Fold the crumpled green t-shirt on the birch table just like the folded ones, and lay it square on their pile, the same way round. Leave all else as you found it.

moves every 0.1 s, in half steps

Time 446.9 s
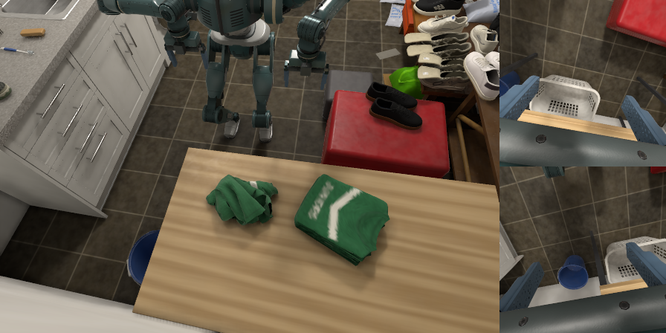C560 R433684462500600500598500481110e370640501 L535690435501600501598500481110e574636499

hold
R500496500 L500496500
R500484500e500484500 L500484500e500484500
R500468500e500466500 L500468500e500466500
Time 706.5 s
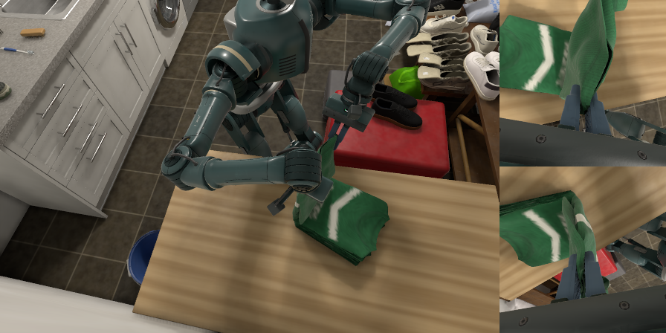C560 R523668328512596526417495555007e451647335 L543670359470588463417495555009e602630442

R499506494502494509500 L490504500505494507500
R499506494504494509500 L492506500505494507500
R501510496 L496510499503496507500
R500512498501500504500 L500512498
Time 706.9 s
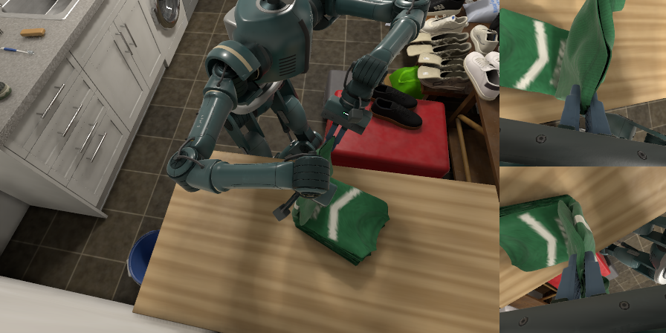C560 R523670327505596529415489552007e455647334 L541672359466587464415489552009e601632441

R500514498501500504500 L502514498502500502500
R505512497 L505512497503500505500
R514510493504500503500 L514510493503500505500
R520508490503500505500 L521508488504500503500
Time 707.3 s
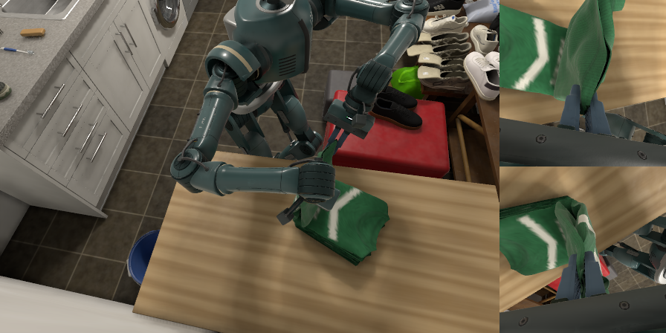C560 R525672326503595531416486552007e457647333 L543674358464587466416486552009e602634441

R523508486503500505500e528492493 L523506486503500505500e498504498
R523506486e526484495 L523506486e502510500
R521504486502500502500e523482497 L523506486502498502500
R523506486501500504500e529482496 L523506486503498505500
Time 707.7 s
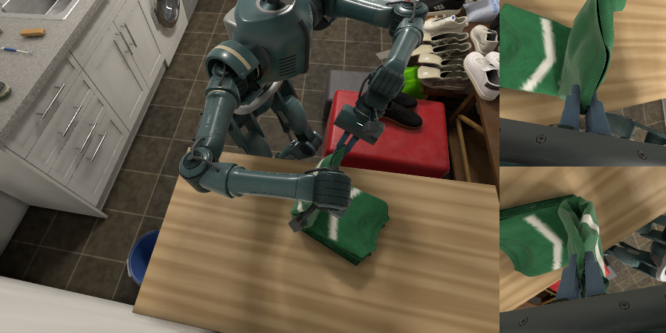C560 R529674323500595532416482552007e463645332 L548675355462586467416483552009e602637440

R523508486501500504500e534488495 L523508486
R521506488502500502500e523492499 L519506488501500504500
R509504494502500502500 L509502494
hold
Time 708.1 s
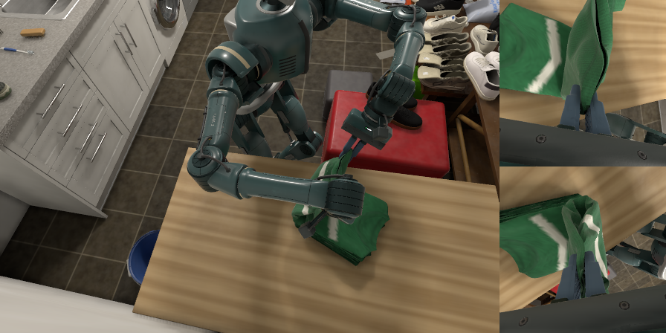C560 R533675321498594534417480552007e468643332 L552677353460586468417480552009e602639440

hold
R500500500 L500500500
hold
hold
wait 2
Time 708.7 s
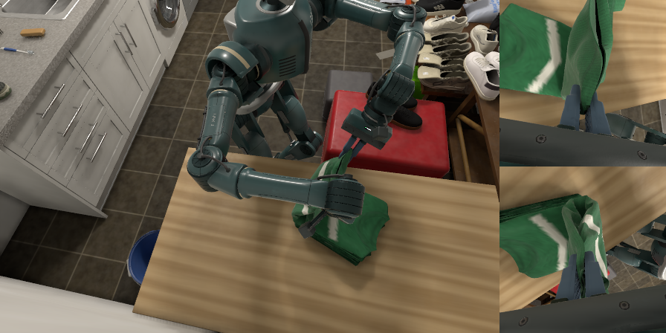C560 R533675321498594533417480552007e468643332 L552676353460586468417480552009e602639440

R511504494e513494499 L509504494502500502500
R521510488501498504500e527486499 L521508488
R526512485e535488499 L526512485501498504500
R526510485501500504500e537494499 L526512485501498504500
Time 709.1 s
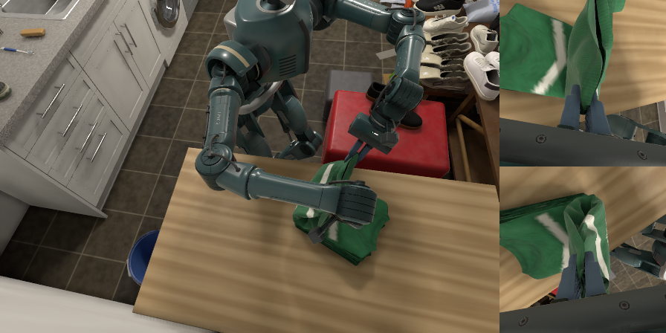C560 R537677318496594534417478551007e473641331 L556679350458585469417478551009e601641439

R524510484501500504500e539492500 L523510486501500504500
R523512486501500504500e536488501 L523510486501500504500
R523514486499500504500e532492503 L523514486501498504500
R523518486 L523518486
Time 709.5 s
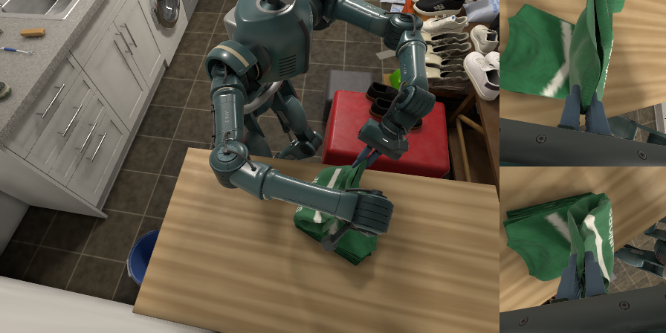C560 R542680315493594534418475551007e481639332 L561681347455584469418475551009e600644438

R521520486500500502500 L521520488
R521520486 L521520486500500502500
R523520488502500502500 L523518486
R523522488 L521520488502498502500
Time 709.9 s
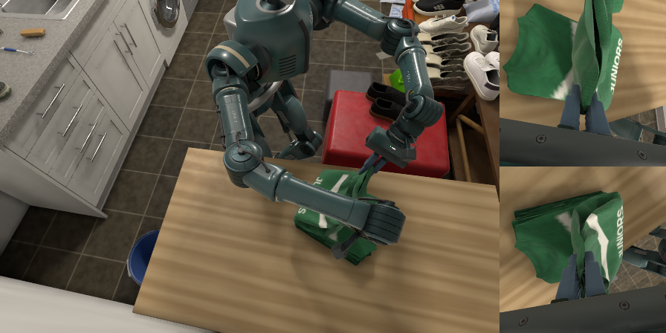C560 R547684312492593535418473551007e488640332 L566685344454584469418474551009e599646436

R521526486498498502500 L521524488500498502500
R519530486 L521530488
R521534488498500502500 L521532488
R521536488498500502500 L519532488500498502500
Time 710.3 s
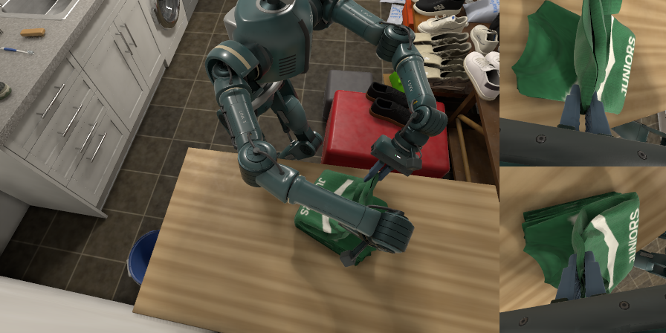C560 R552691309490594533418473551007e495643334 L570692341454583469418473551009e597650434

R521534488498498502500 L519532488
R521532488 L521532488
R517532489 L516530491498500500500
R512530492 L512528492
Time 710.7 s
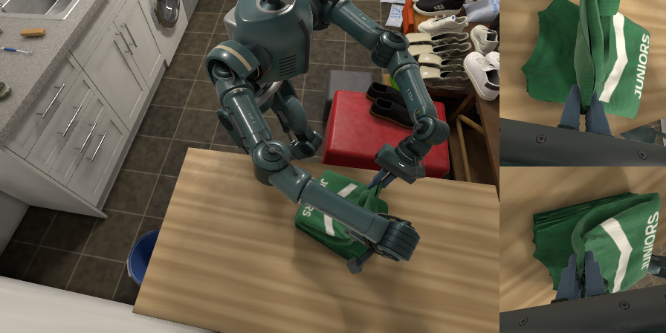C560 R556697307490594533418473550007e503646336 L574698339453582468418473551009e593654432

R509528494 L509526494
R509528494 L507526493
R511530494 L509526494
R509528496 L509526496
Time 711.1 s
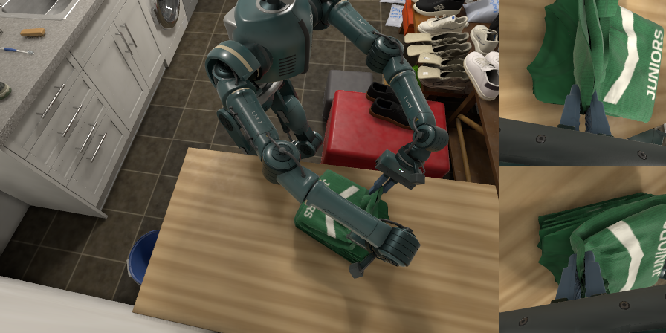C560 R558704305490594533418473550007e508649338 L576704338453582468418474551009e590656430

R505516497 L507516497
L502504498
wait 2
R500500500
hold
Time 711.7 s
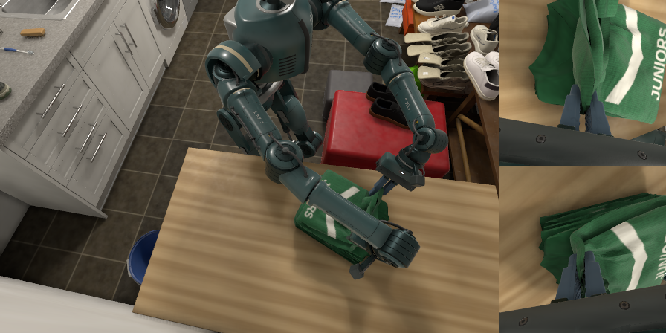C560 R558706305490594532418473550007e510650338 L576706338454582468418474551009e588657429

hold
R500500502
hold
hold
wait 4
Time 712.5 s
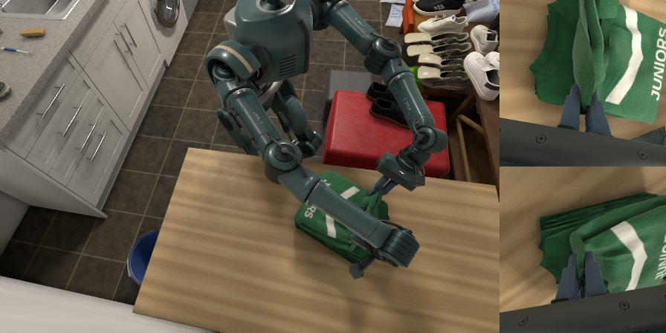C560 R558706305490594532418474550007e509650338 L576706338454582468418474551009e588657429

R502502498500500500505 L500502500500500500510
R502504498500502502512 L502504498500500502512
R502506498 L502504498
R503504496500500500513 L500504498500498500511
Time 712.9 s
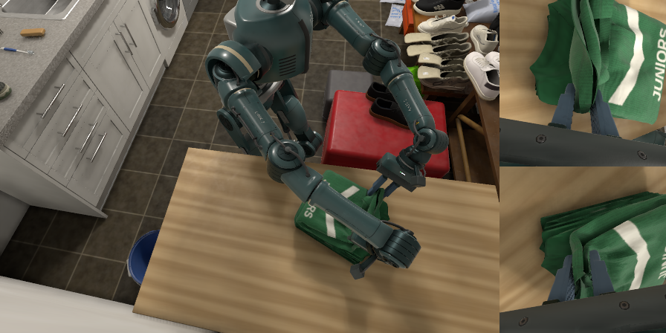C560 R559707305489594532418473551024e511651339 L577706337453582467418473551025e588657429

L502502498
R502500498498500500515 L504500499500500500514
hold
R500498498500500500514 L500500500500500500515
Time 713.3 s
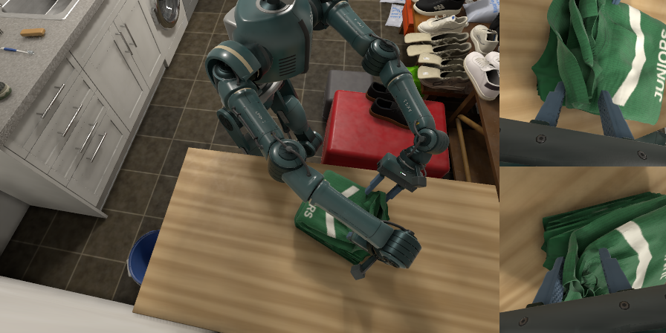C560 R559707304489594532418474551043e512651339 L577707337453582467418473550044e587657428

R500498500500500498500 L500500500500500498500
R502500500498500498514 L502500500500500498515
hold
R502498500500500500515 L500498498498500500514
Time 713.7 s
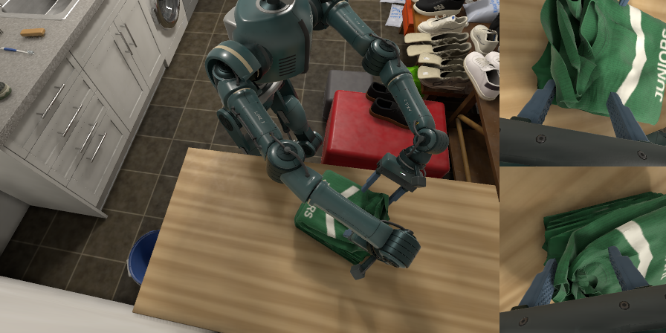C560 R559707304490595531418475551070e511651339 L577707337454582467418474550072e587657428

hold
R500498500500500500515 L502500500500500500514
R500500498 L502500500
R500498498498500498500 L500496498500500498500
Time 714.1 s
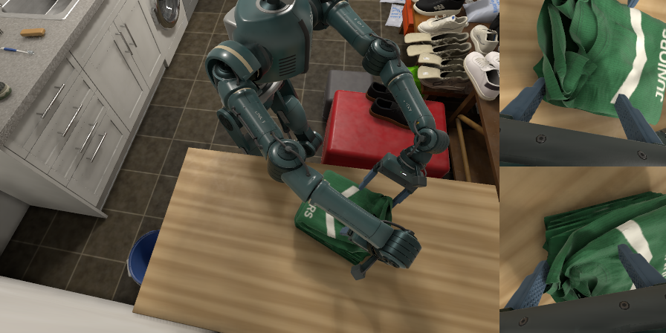C560 R560706304491595531418475551090e511651339 L578706337454582467418474550090e587657429

R502488500 L500486498498500498500
R502476498498500498500 L502476498496500497500
R504472499499500496500 L504472499497500495500
R502472498497500495500 L504472499
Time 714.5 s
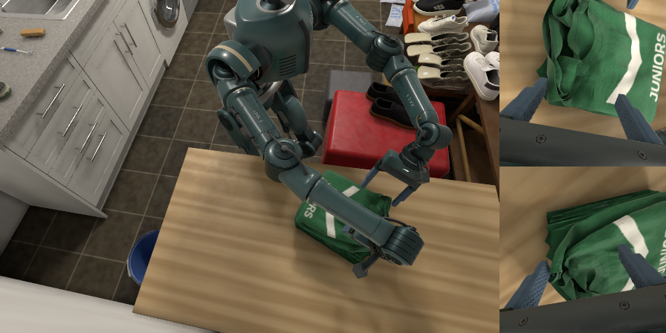C560 R560701304493595530417478552090e509648338 L578701336457583465417478551090e589655430

R503470496 L502472498498500498500
R502472498498500498500 L502472498496500497500
R504484501 L502482498498500498500
hold
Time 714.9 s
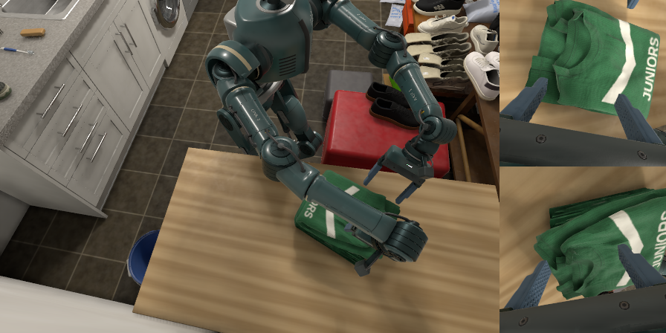C560 R561697304495596528417480552090e508646338 L579697336458583464416480551090e591652430

hold
L502502500
R500500500
hold
L500500500
R500500500500500498491 L500500500500500500491
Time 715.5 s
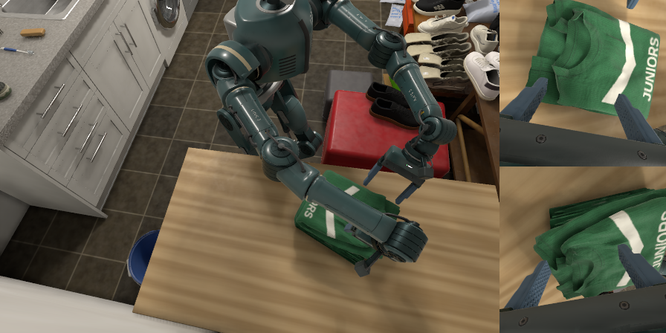C560 R561697303495596529417480552090e508646338 L579697336458583465417480551090e590652430

R502502498497500495500 L502502498499500494500
R507506497492500488486 L507508497497500487486
R511506498491500486500 L509510496495500485500
R510508500489500485491 L509510496495500483490
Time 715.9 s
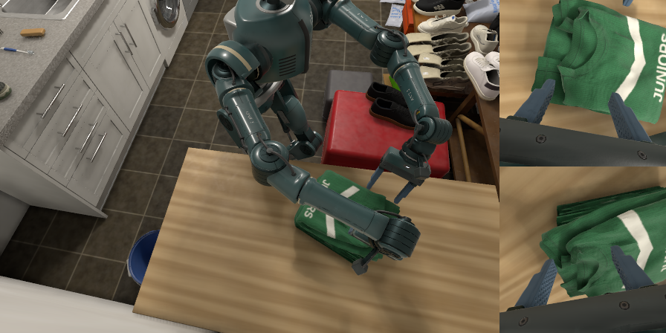C560 R563698303503597523416490553068e502646335 L580699335466586462415489552068e592652431

R511508498489500483500 L509508496495500483500
R511508498491500484491 L509510498495500483490
R511508498491500484500 L509510498495502483500
R511506498489500483491 L509510496497500483490
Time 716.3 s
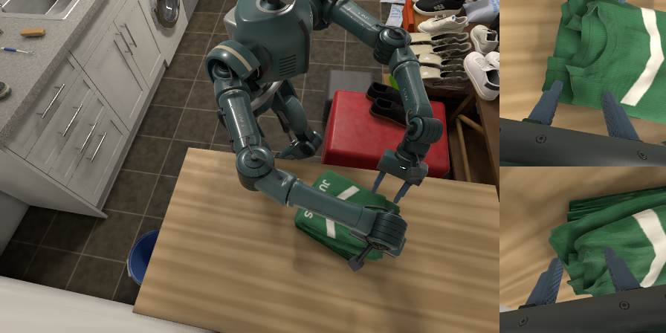C560 R565700303515598515415504553051e493647333 L582701335477589459415502552049e594651432

R511506498489500485500 L509508496495500483500
R511508498491498486500 L509508496495500483500
R508506500494498489500 L509506498498500489500
R502502498 L500502498499500496500
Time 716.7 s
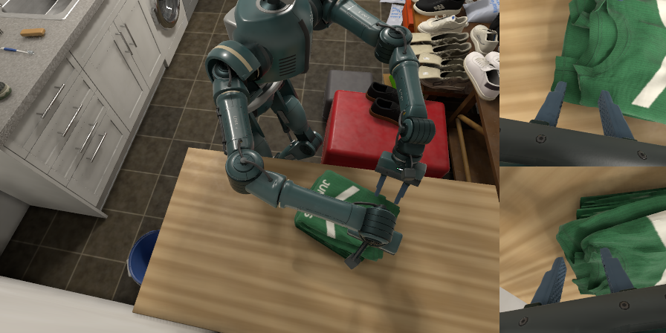C560 R567701302523597509416515551046e488648332 L584702334486589457416512552044e594650433

L498500500
hold
hold
R495506497500502500500 L500508500
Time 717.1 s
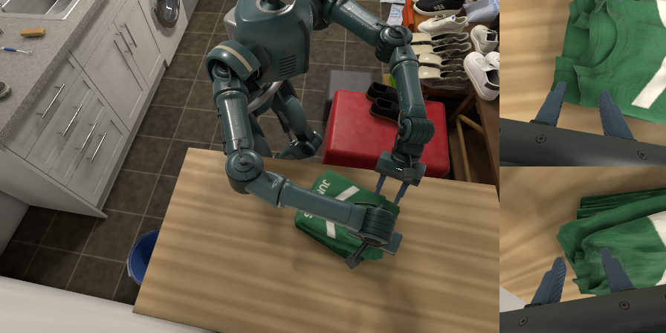C560 R567701302523597509416515552046e487648332 L584702334486589457416512552044e595650433

R485514493 L500516500500500502500
R485520493500502502500 L500522500498500502500
R493520496 L500522500498500502500
R500520502 L500522500498502502500
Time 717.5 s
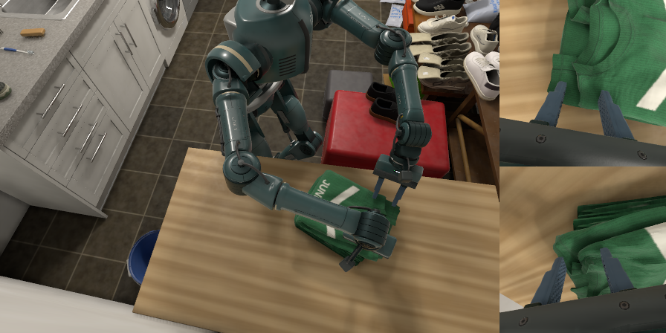C560 R564705301523597509416515553046e486650331 L584707334485588456416512552044e595652433

R500522502 L500522500498502502500
R500522500 L500520500498500502500
R500520500 L500520500498500502500
R500514500 L500516500498500502500
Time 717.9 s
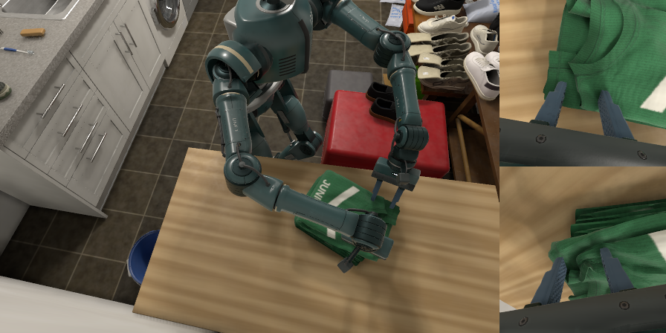C560 R564710301523597509416515553046e486651331 L584711334484587454416512552044e596655434

hold
hold
hold
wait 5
R500504500503500505497 L500508500505500505500
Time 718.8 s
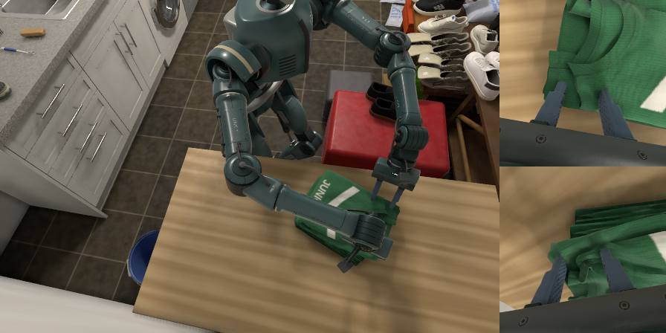C560 R564710301522597509416514553046e486652331 L584711334483587454416511552044e596656434

R498506500506498509495 L498510500510500512497
R498508500508498510500 L496510499509500514500
R498506500506500509494 L496508499509500514494
R498504502503500507500 L496508501
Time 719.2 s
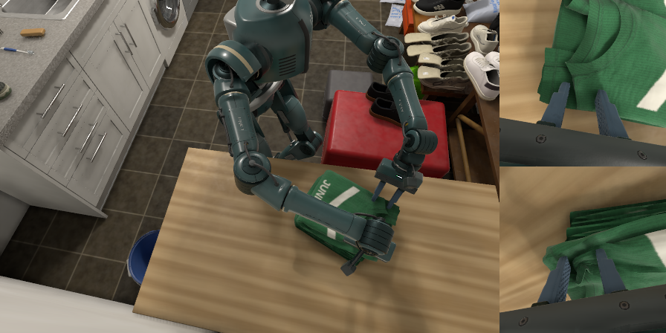C560 R564711302515598514415505552035e491652332 L583712334474588460415498553035e591657431

R498502502502500502493 L498506502502500502492
hold
R498502500500500500495 L498506500500498498496
R498502502
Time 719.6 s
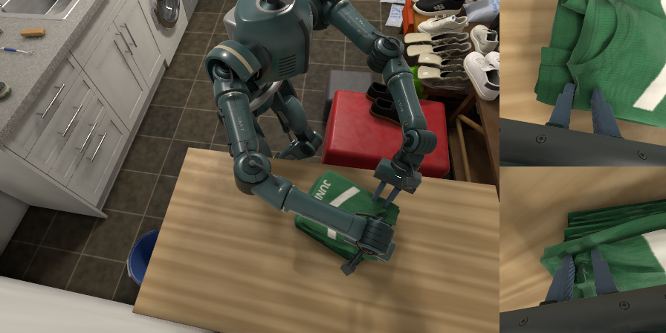C560 R563711302515598515415505552024e491652332 L582712335473588460415498552024e591657431

R498502502500500500495 L500504500500500500494
R498502502 L498504500
R498502502502500500495 L498506500500500498495
L498506502
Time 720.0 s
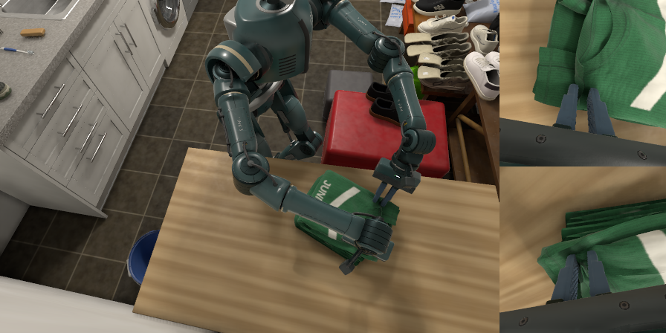C560 R562711302514598515415504553014e490652332 L581712335473588460415498553014e592657431

R498502502500500502495 L498504502500500500495
L498506502500500500500
R496500501500500500497 L498506502500500500497
L496506501
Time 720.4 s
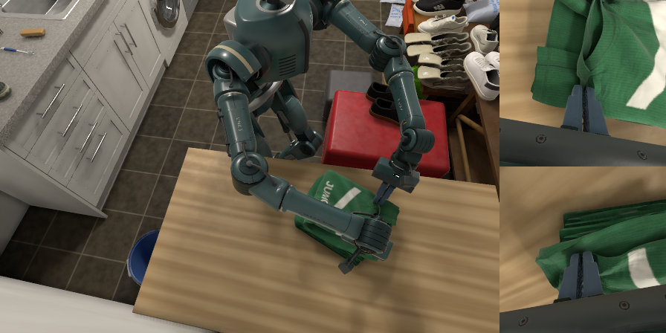C560 R562711303514598515415504552004e490652332 L581712335473588460415498553004e593657432

R498502502 L498506502
R498502502502500502500 L497506504
L495506503
R498502500 L496506501502500498495
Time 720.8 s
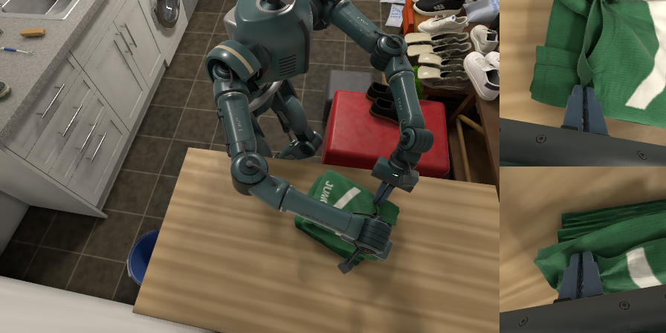C560 R561711303513598516415503552004e490652332 L581712335473588460415498552003e594657433

hold
hold
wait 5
R500494498 L500496500500500500500
R501484496498500498500 L500488500498500498500
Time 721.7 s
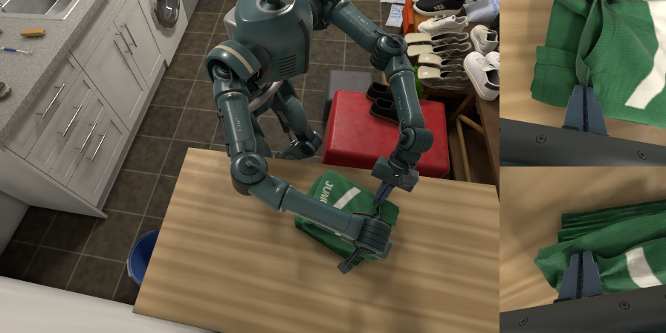C560 R561711303513598515415503552004e489652332 L581711335474588460415499552003e594657433

R501478494 L500482498497500495500
R501478494 L503478496497500495500
R503480495 L503478496497500495500
R503482496498500500500 L502478498497500495500
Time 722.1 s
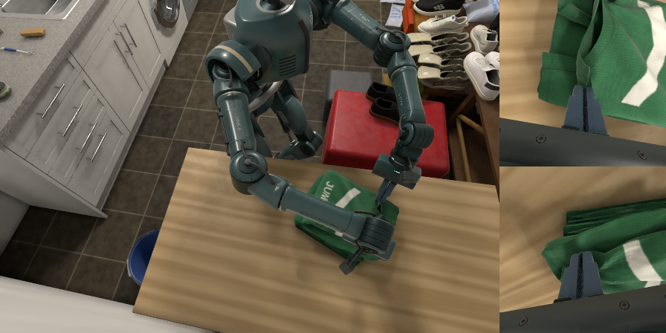C560 R562706302514598515415504552004e489650332 L581706335477588458415503552003e595654433

R500488498 L502486500
hold
hold
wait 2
R503500496 L505500495498500498500
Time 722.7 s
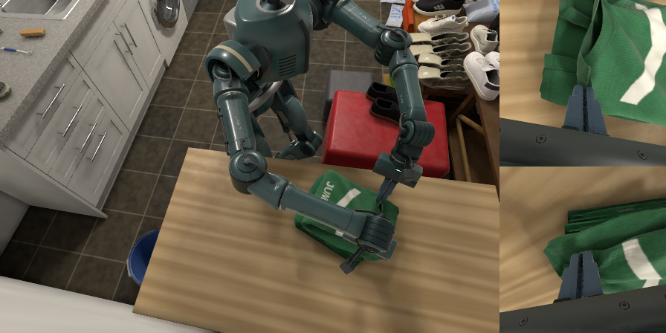C560 R561705302514598514415505552004e489649332 L581705335478588457415504552003e596653434

R504500493502500500500 L510502492
R506502493504500503500 L510502490499500496500
R506502493 L510500492497500495500
R504502493502500502500 L512500492
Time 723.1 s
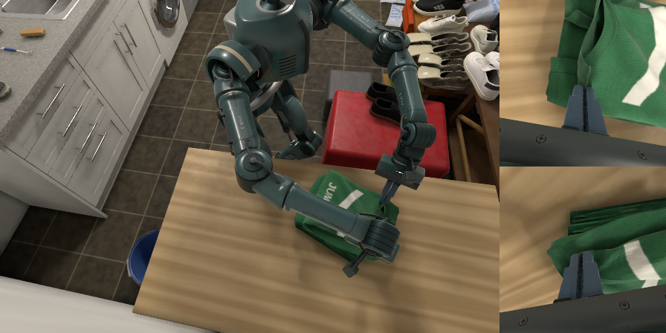C560 R562705300513598516415503553004e493649333 L583705333480588456415507552003e594653433

R504500491502500502500 L512500492498500498500
R506502491502500502500 L510502490498500498500
R504502493501500504500 L510502492497500495500
R504506493503500507500 L507506493
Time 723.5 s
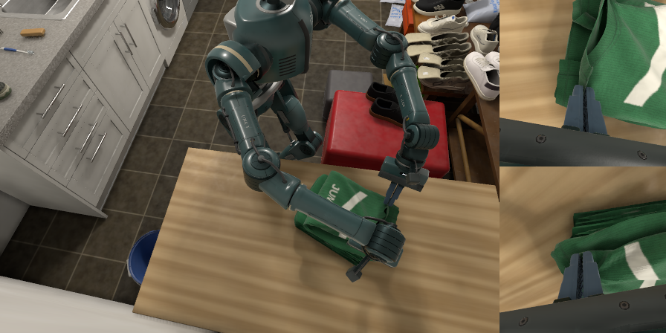C560 R563705298511598517415500553004e497650334 L586706331482587455415510552003e592654431

R503510495503500507500 L507510495
R503514496505500507500 L507514497
R503512495505500507500 L505512497
R505510495505500507500 L505512497
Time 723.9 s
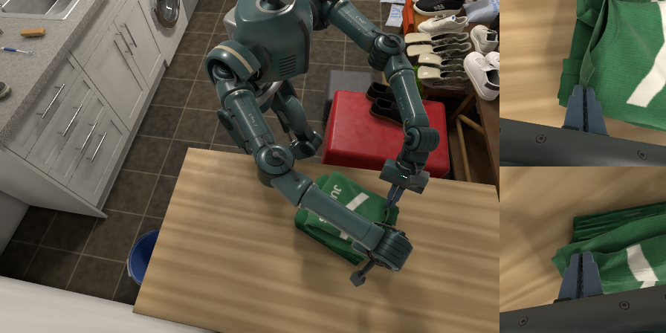C560 R564708297506598520415494552004e506651337 L587708330483587454415510552003e591655430

R503510496503500507500 L504512499
R500508500501500504500
R500504500
hold
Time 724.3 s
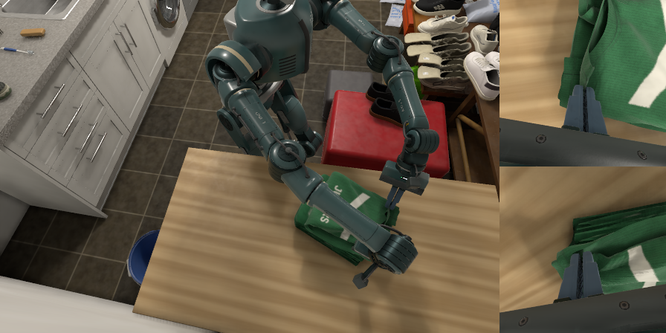C560 R564709297503598522415491552004e512652340 L587709330483587454415511552003e590656430

hold
hold
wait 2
R502498498498500498506 L502500498500500500510
R505496497499500496516 L505498497500500500518
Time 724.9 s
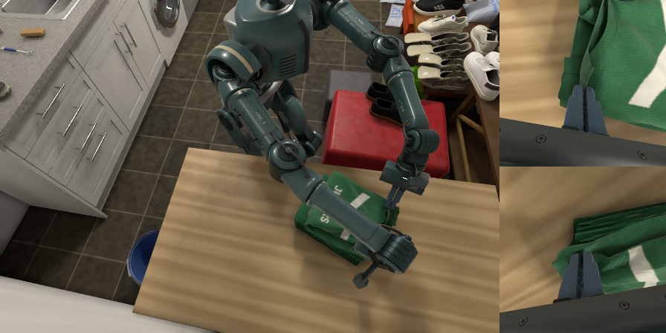C560 R565709297503598521415491552008e511652339 L588709330483587454415511552005e590656430

R505496495497500495500 L505496497500500498500
R505498497497500495510 L505496497498500498513
R503496496497500495500 L502494498
R505496497496500497506 L502494498498500498507
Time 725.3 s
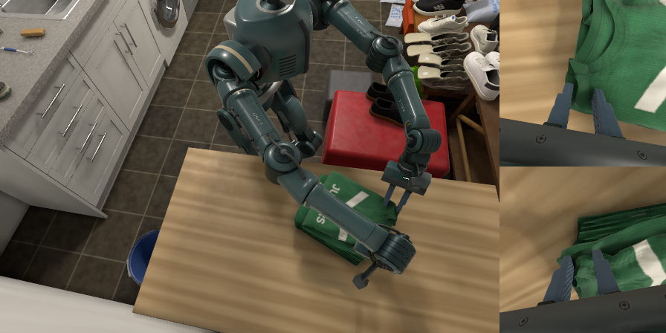C560 R565708296507598519415496552027e509651338 L589709330483587454416512552027e589655430

R505494497498500498500 L503494496
R504494499499500496507 L505494497498500498507
R505494497497500495500 L505492497498500498500
R505492497496500497503 L504490499498500498503
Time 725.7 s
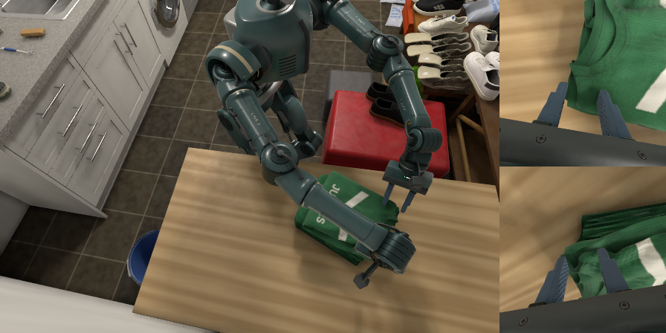C560 R566707295509598518415499552040e507651337 L590707329485587453416514552041e589655430

R502480500498500498500 L500478500
R499468504498500498504 L496466501500500500503
R497462505498500498500 L493460503
R497462505498500498503 L495460503500500500504
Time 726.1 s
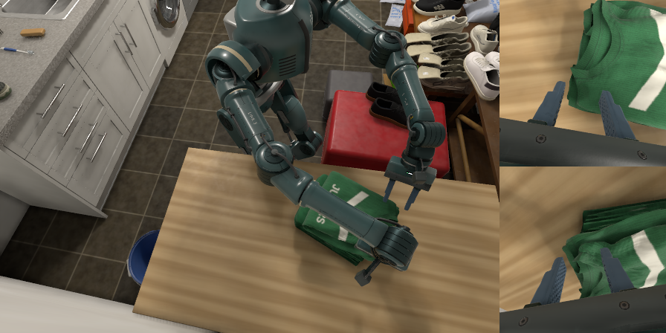C560 R567702296511598516415501552047e504648336 L589702329485587453416514552047e591651430

R499462506 L495462503
R497464504500500498500 L495464503
R498476502 L497478504
L498492502
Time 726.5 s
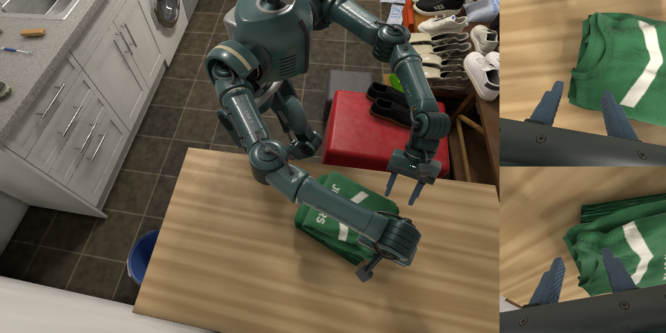C560 R566694296512598516415502552050e501644335 L588693330486587452416515552051e592647431

hold
hold
R476500519498500500491 L472502517506500499491
R449502541498500502483e403492476 L442504533512500500482
